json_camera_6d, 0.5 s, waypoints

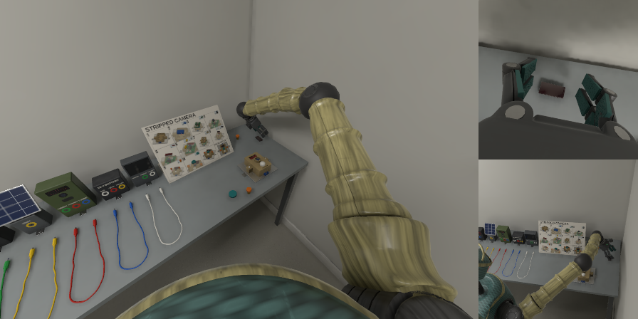R 149 -194 1090, 53 40 74, 48 58 -66, 82. Base. Head -14 42. Camera 652, 0 -74 -67
{"arm": {"position": [0.149, -0.194, 1.090], "rotation": [0.699, -0.706, -0.118, 0.478, 0.583, -0.658], "gripper": 0.082}, "base": [0.000, 0.000, 0.000], "head": [-0.244, 0.732]}

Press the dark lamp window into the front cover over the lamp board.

{"arm": {"position": [0.148, -0.172, 1.112], "rotation": [0.688, -0.720, -0.094, 0.510, 0.571, -0.643], "gripper": 0.082}, "base": [0.000, 0.000, 0.000], "head": [-0.243, 0.732]}
